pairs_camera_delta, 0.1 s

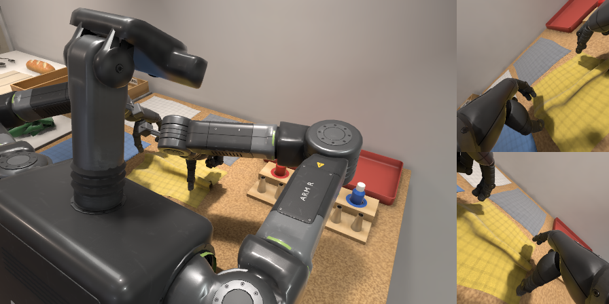R -69 54 850, 2 77 64, 45 -57 69, 96, tips 15 -12 123, 24 106 124, 6 106 126, -10 40 66, -21 39 60. L -228 -25 927, -3 83 56, -63 42 -65, 52, tips 15 -13 125, 23 -80 125, 6 -80 125, -10 -40 66, -21 -39 60. Base. Camera 1380, 3 -83 -56

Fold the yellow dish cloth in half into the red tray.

R: position x=-1 y=+16 z=+11 rotation rx=+0.0 ry=+0.0 rz=+0.1 thumb thumb_x=-1 thumb_y=+0 thumb_z=+0 index index_x=+0 index_y=+0 index_z=+0 middle middle_x=+0 middle_y=+0 middle_z=+0 ring ring_x=+0 ring_y=+0 ring_z=+0 little little_x=+0 little_y=+0 little_z=+0 | L: position x=+0 y=+0 z=+0 thumb thumb_x=+0 thumb_y=+0 thumb_z=+0 index index_x=+0 index_y=-1 index_z=+0 middle middle_x=+0 middle_y=+0 middle_z=+0 ring ring_x=+0 ring_y=-1 ring_z=+0 little little_x=+0 little_y=+0 little_z=+0 | base forward=+0 left=+0 turn_left=+0.0
